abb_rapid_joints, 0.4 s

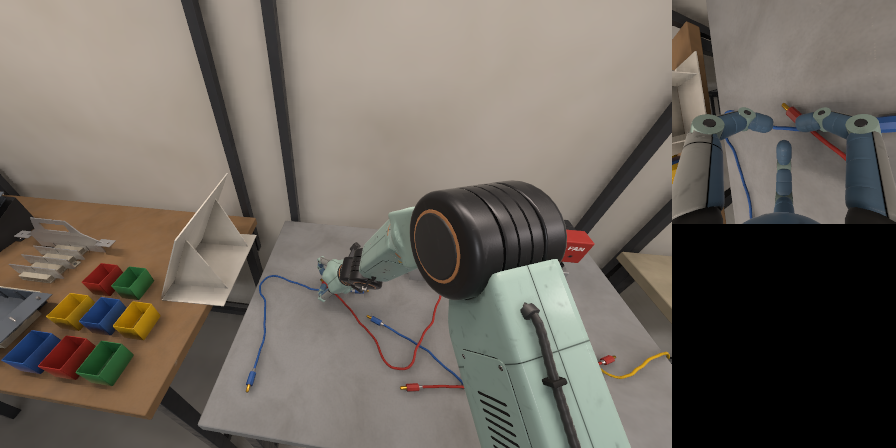R joints -24 41 104 116 13 43, 548 324 904, 42 46 -78, -53 -58 -62, 28, tips 0 -22 133, 20 11 133, -19 11 132. Torso joints 305. Base. Camera 54 222 1565, 75 11 -66, 14 -99 0
MoveAbsJ [-24.5,41.4,103.6,116.0,13.5,43.3], vmax, fine, tool0;
g_MoveTo 28.2;
Set_thumb [0.0,-21.7,132.7];
Set_index [19.6,11.4,133.1];
Set_middle [-18.9,11.1,132.3];
Set_torso [304.7];
Set_base [0.0,0.0,0.0];

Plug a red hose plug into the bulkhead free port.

MoveAbsJ [-24.5,45.6,100.3,119.3,14.0,39.8], vmax, fine, tool0;
Set_thumb [0.0,-21.8,131.9];
Set_index [19.4,12.0,133.4];
Set_middle [-18.9,11.0,132.4];
